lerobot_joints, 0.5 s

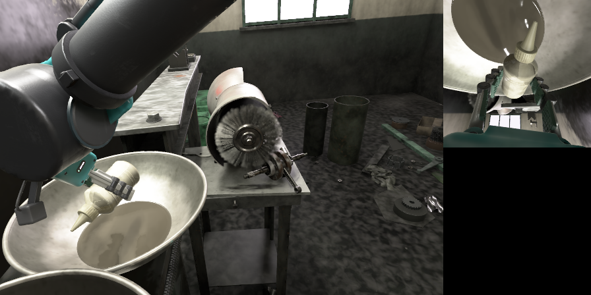R joints 14 25 122 -37 89 -79, 786 -343 927, -12 -58 -80, 92 -37 13, 59. Camera 559 63 1206, 2 -89 -46, -100 1 -7
{"j1.pos": 14.2, "j2.pos": 25.2, "j3.pos": 122.0, "j4.pos": -36.6, "j5.pos": 88.5, "j6.pos": -79.4, "grip.pos": 51}

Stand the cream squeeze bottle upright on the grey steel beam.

{"j1.pos": 26.0, "j2.pos": 21.9, "j3.pos": 107.1, "j4.pos": -16.9, "j5.pos": 81.3, "j6.pos": -83.1, "grip.pos": 49}
